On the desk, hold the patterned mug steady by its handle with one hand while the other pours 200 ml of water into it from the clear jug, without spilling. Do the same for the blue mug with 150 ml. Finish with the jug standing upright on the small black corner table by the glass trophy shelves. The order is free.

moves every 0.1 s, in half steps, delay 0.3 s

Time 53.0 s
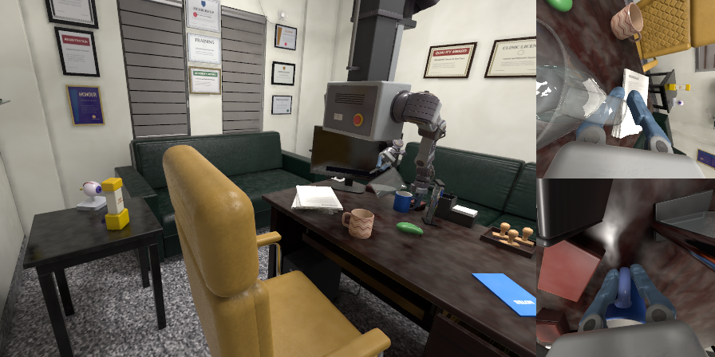C519 R698633559501600499478500403014e674531526 L646591570442558443423437514004e641505605

hold
hold
hold
hold
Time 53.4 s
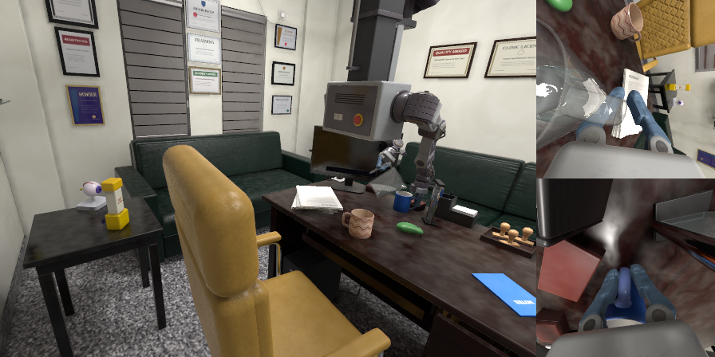C519 R698633559501600499478500403014e674531526 L646591570442558443423437514004e641505605

hold
hold
hold
hold
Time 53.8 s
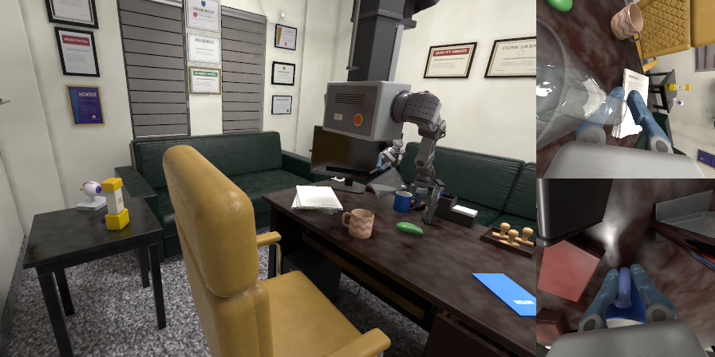C519 R698633559501600499478500403014e674531526 L646591570442558443423437514004e641505605

hold
hold
hold
hold
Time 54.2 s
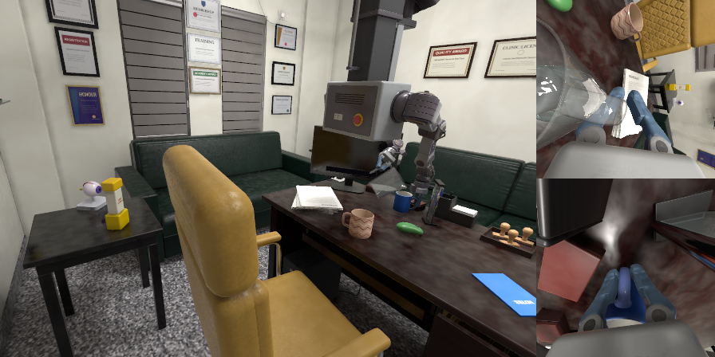C519 R698633559501600499478500403014e674531526 L646591570442558443423437514004e641505605

hold
hold
L502498501503500502500
L504496501505498506500
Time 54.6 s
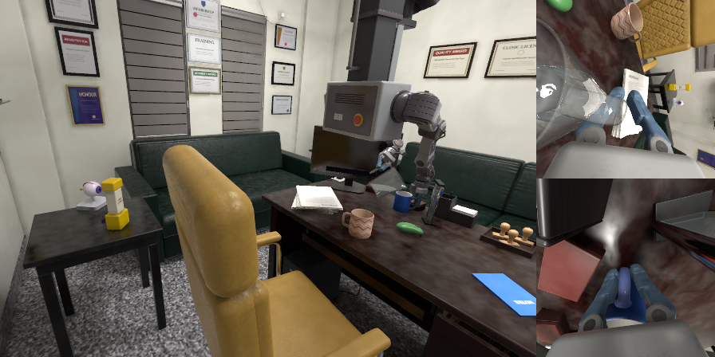C519 R698633559501600500478500403014e674531526 L646591570442558443423437514004e641505605

L508492499506498512500
L512488497503498515500
L517486498504500518500
L517484498504500518500
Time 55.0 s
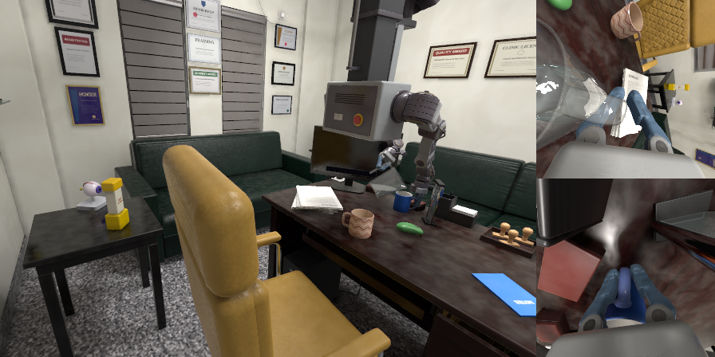C519 R698633559501600500478500403014e674531526 L647590570441558444424436513004e641505605

L518484499504500518500
L517484498504500518500
L514486498504500518500
L511488499503500515500
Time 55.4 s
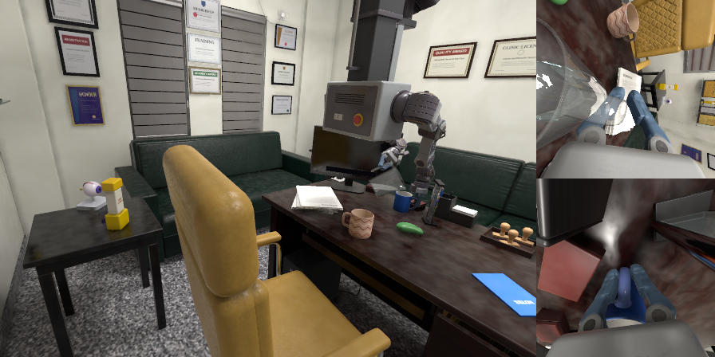C519 R698633559501600500477500403014e674531526 L649589570436553445431429511004e641508605

L506492499
hold
L500498500500500503500
L499498502
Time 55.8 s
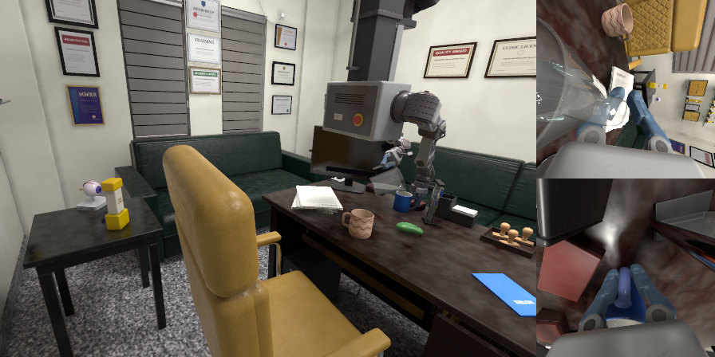C519 R698633559501600500477500403014e674531526 L651586569431548446439422510004e641512605

hold
L500496500
L503496500500500503500
hold
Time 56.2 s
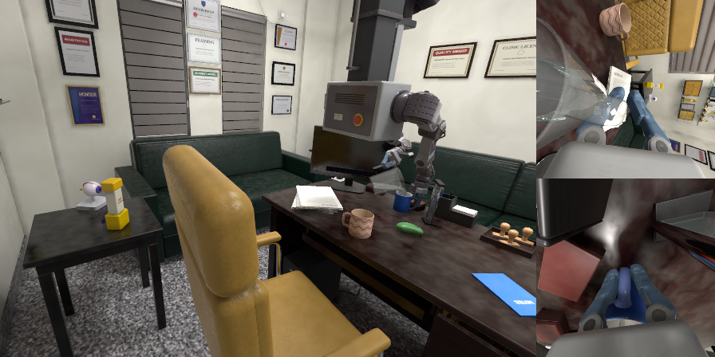C519 R698633559501600500477500403014e674531526 L651586569429546446441420509004e641513605

hold
L503498500
hold
L504498501502500501500
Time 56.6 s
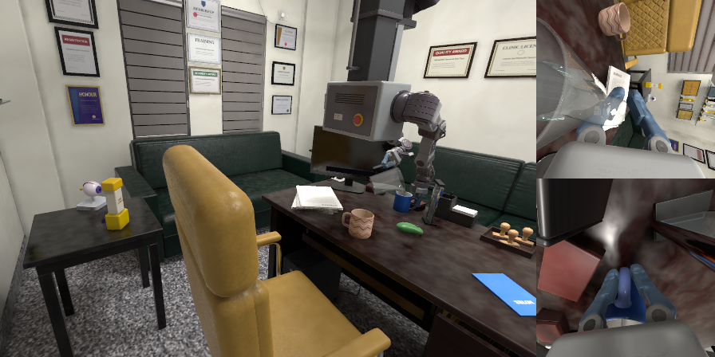C519 R698633559501600500477500403014e674531526 L651586569429545447442419509004e641513605

L503498500500500503500
L503498500
L503496500
hold
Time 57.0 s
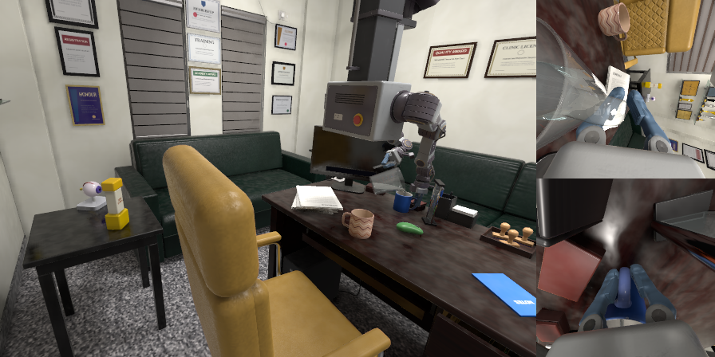C519 R698633559501600500478500403014e674531526 L651586569429545447442419509004e641514605

L504496501502500501500
hold
L503498500500500503500
L503498500
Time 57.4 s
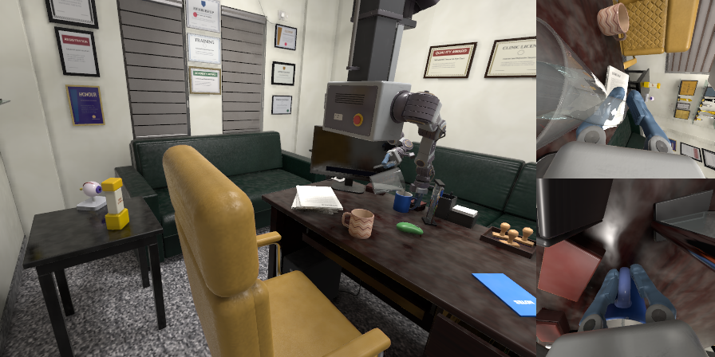C519 R698633559501600500478500403014e674531526 L652585569428544447443418509004e641514605

L503498500500500503500
hold
L503498500
L503498500500500503500
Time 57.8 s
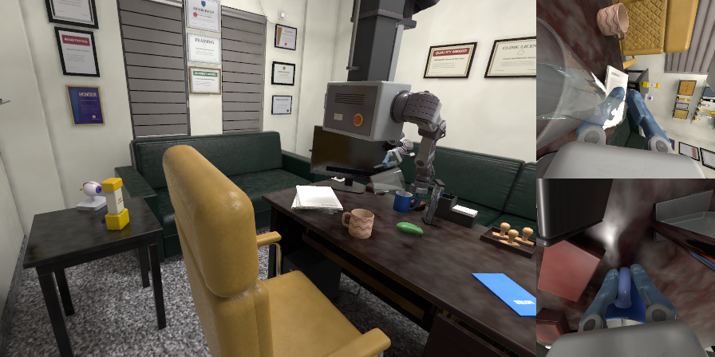C519 R698633559501600500478500403014e674531526 L652585569427543447444418509004e641515604

hold
L503498500
L503496500
L504496501502500501500
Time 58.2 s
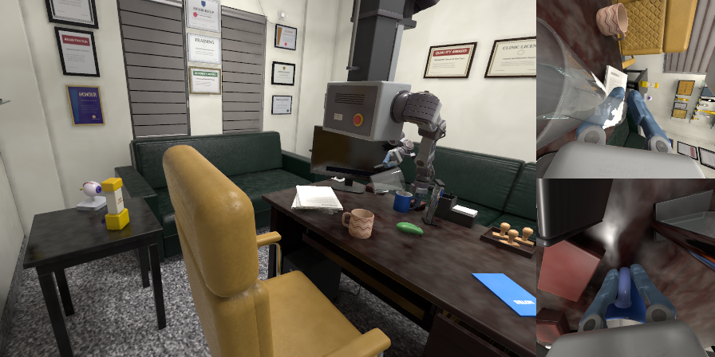C519 R698633559501600500478500403014e674531526 L652585569427543447445417509004e641516604

L504496501500500503500
hold
L503498500500500503500
hold
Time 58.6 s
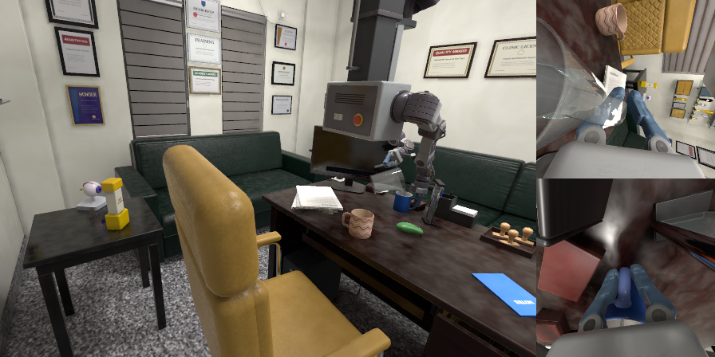C519 R698633559501600500478500403014e674531526 L653585569426542447446416509004e641516604

L503498500
L503498500500500503500
L503498500
L503498500
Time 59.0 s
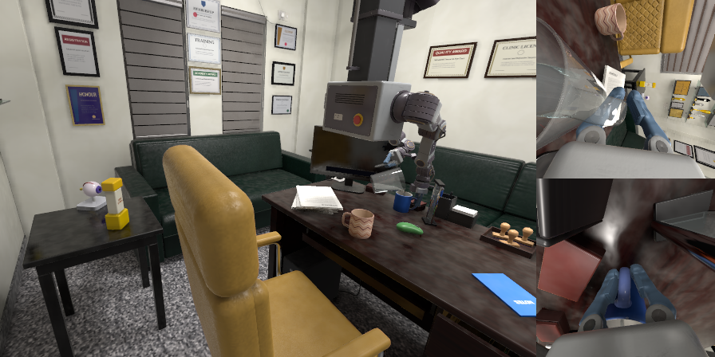C519 R698633559501600500478500403014e674531526 L653585569426541447447415508004e641517604

L503498500502500501500
L504498501
L503498500500500503500
hold
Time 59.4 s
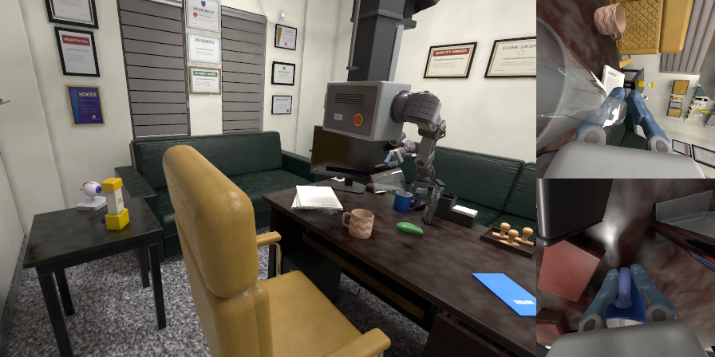C519 R698633559501600500478500403014e674531526 L654584569425540447448415508004e641518604

hold
hold
L502498501
hold
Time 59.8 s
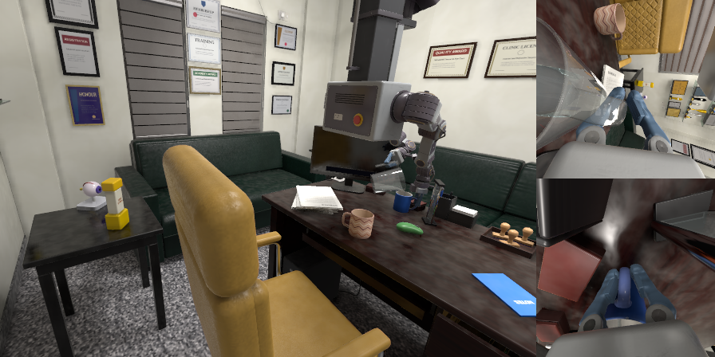C519 R698633559501600500478500403014e674531526 L654584569425540447449414508004e641518603

hold
hold
hold
L503496500503500500500
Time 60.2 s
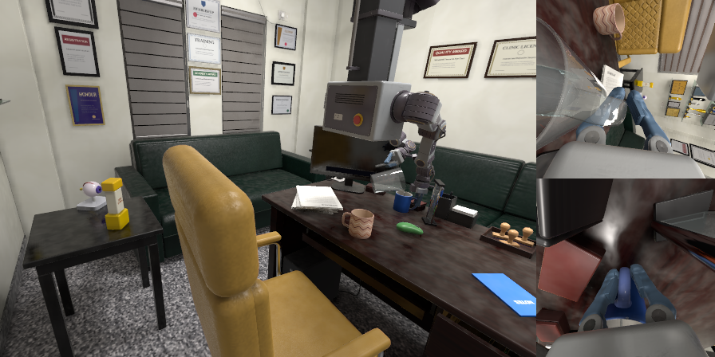C519 R698633559501600500478500403014e674531526 L654584569425539447450414508004e641519603

L503494500506500499500
L506494499
L506496499
L506498499
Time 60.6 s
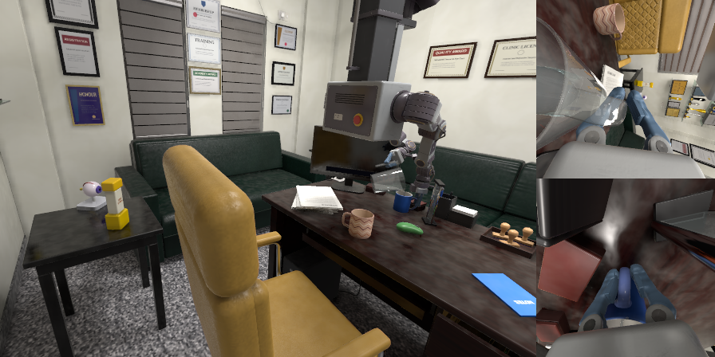C519 R698633559501600500478500403014e674531526 L654584569425540447449414507004e641518603

hold
L506500499
hold
L499504502498500493500
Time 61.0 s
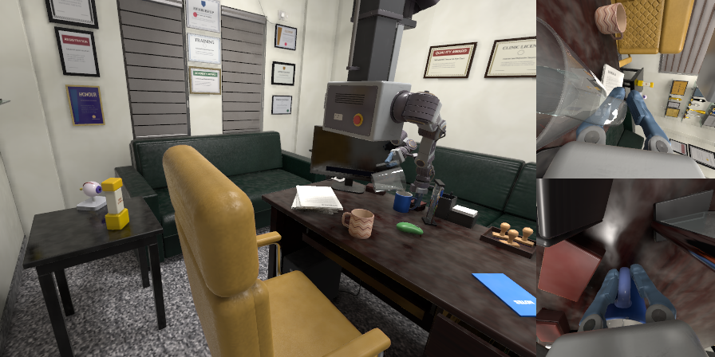C519 R698633559501600500478500403014e674531526 L655583569425541448449414506004e642518603

L490506503497500488500
L481510505496500479500
L474514505495500474500
L470518507495500471500
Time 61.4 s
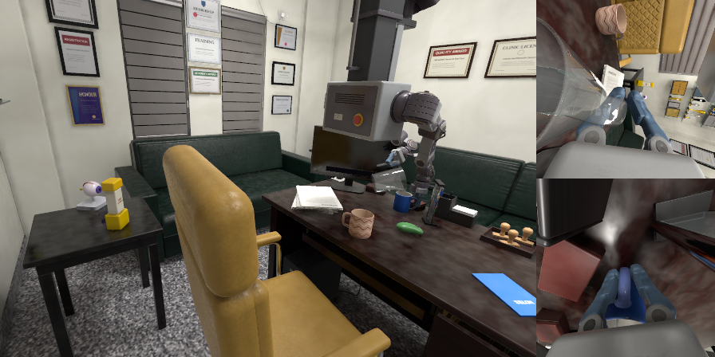C519 R698633559501600500477500403014e674531526 L655584569425542448448415507004e642517603

L470520507494500468500
L474518508495500471500
L478514506496500476500
hold
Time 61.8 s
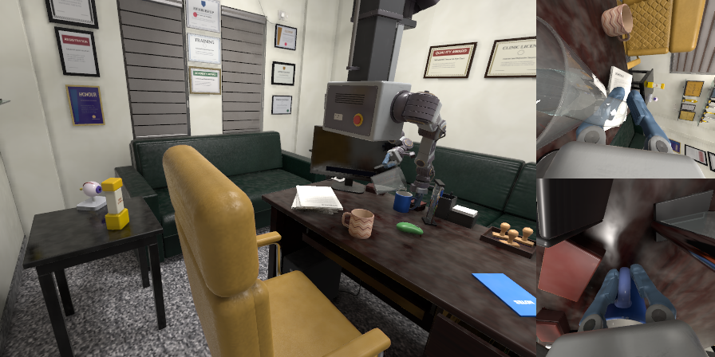C519 R698633559501600500478500403014e674531526 L652586569431549447438422509004e641512604

hold
L499500502500500497500
hold
hold
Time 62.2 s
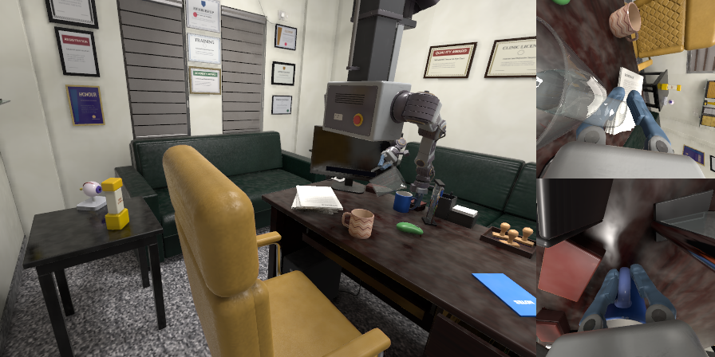C519 R698633559501600500477500403014e674531526 L648589570438557445428431510004e641506604

hold
hold
hold
hold
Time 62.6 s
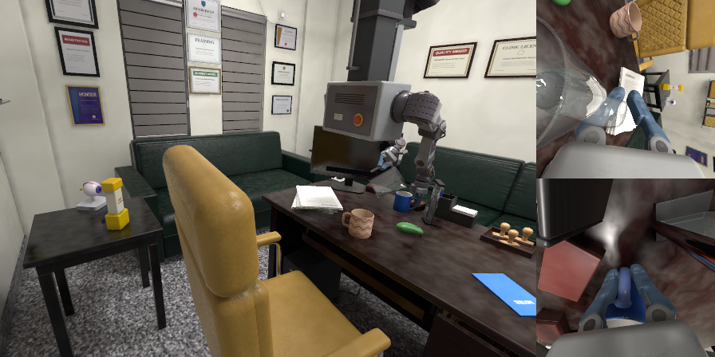C519 R698633559501600500477500403014e674531526 L648589570439557445427432510004e641505604

hold
hold
hold
hold
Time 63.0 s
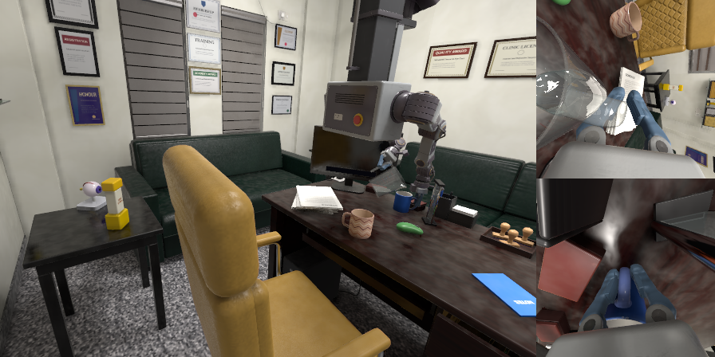C519 R698633559501600500477500403014e674531526 L648589570439557445427432510004e641505604

hold
hold
hold
hold
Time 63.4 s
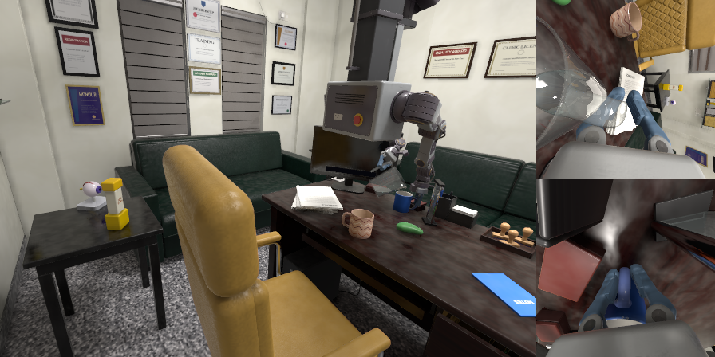C519 R698633559501600500477500403014e674531526 L648589570439557445427432510004e641505604

hold
R500500500500500500520 L499500502499500494500
L496500502501502488500
L490500503502504478500
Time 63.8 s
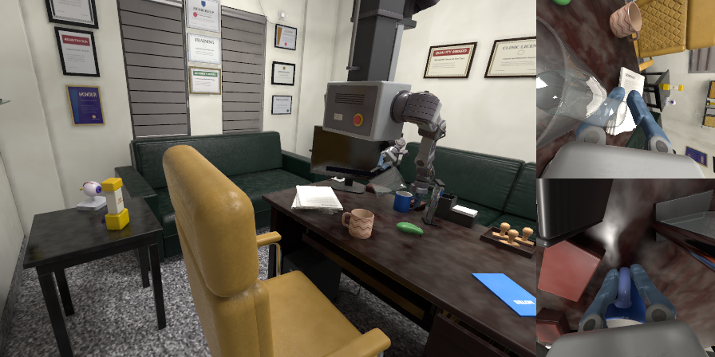C519 R698633559501600500478500403014e674531526 L648589570439557445427432510004e641505604

L488500503502504471500
L485500503501506463500
R500496500 L482500504500506457500
R500480500 L479498507500508454500
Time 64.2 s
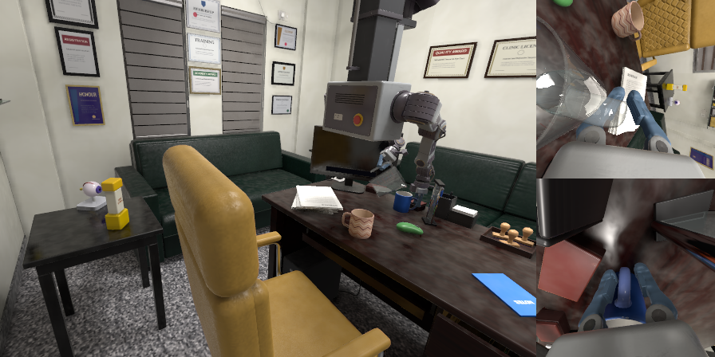C519 R698633559501600500478500403029e674531526 L647589570442560446424436511004e641503603

R500458500 L478498508498506453500
R502426501 L478496508495506451500
R502396501 L478496506492504451500
R502372501 L478496506491504453500
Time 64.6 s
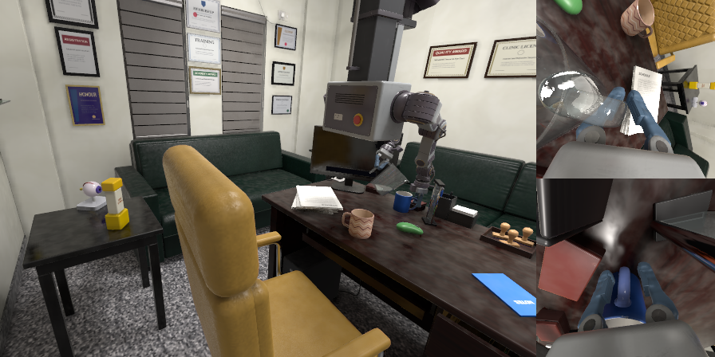C519 R698633559501600500478500403034e674530526 L644589571454572447412454513004e641493599

R500360500 L479496504489504456500
R500354500 L476496504486504456500
R498352499e496370476 L478494503481502455500
R498354499 L476492504479500456500
